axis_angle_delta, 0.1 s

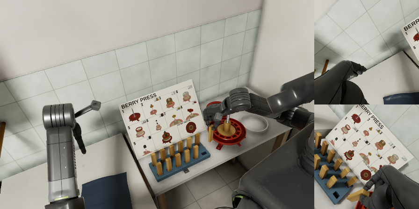R 419 -129 183, 0 0 -100, 99 17 0, 1, tips 15 34 124, 16 55 126, 7 45 63, -10 43 56, -22 42 51. L 551 391 338, 0 0 -100, -100 0 0, 96, tips 15 12 123, 21 -106 124, 4 -106 125, -13 -107 122, -28 -104 102. Base. Camera -66 387 883, 69 -37 -62, -54 -83 -10

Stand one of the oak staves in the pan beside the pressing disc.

right position: -0.2 -2.4 1.7; rotation: 0.00 0.01 1.00 10.0; gripper: 0.0; thumb: 0.3 1.5 -0.5; index: 0.2 -1.4 -0.6; middle: 0.0 0.0 0.0; ring: 0.0 0.1 0.0; little: 0.0 0.0 0.0
left position: 0.0 0.0 0.0
base: 0.0 0.0 0.0
